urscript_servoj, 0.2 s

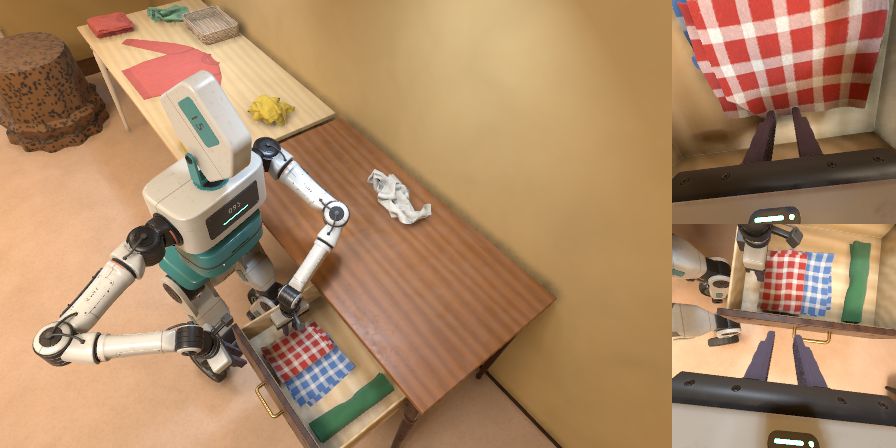R joints 76 82 -78 126 -82 71 -30, 370 -261 873, 10 35 -93, 95 -30 -1, 30. L joints 71 4 -115 86 -104 65 71, 344 -16 626, -7 2 -100, -29 -96 0, 27. Torso joints 305. Base. Camera 876 -538 2118, -36 53 -77, 80 60 3
servoj([1.3256, 1.4259, -1.3676, 2.1924, -1.4261, 1.2332, -0.5318]) # right
rq_move(195) # right
servoj([1.2472, 0.0763, -2.0031, 1.4964, -1.8188, 1.1303, 1.2412]) # left
rq_move(200) # left
set_torso([0.305])
set_base([0.000, 0.000, 0.0000])

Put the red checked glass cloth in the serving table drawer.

servoj([1.3262, 1.4248, -1.3669, 2.1911, -1.4251, 1.2348, -0.5318]) # right
servoj([1.2411, 0.0679, -2.0051, 1.4828, -1.8153, 1.1327, 1.2365]) # left
rq_move(214) # left
set_base([0.000, 0.000, -0.0001])
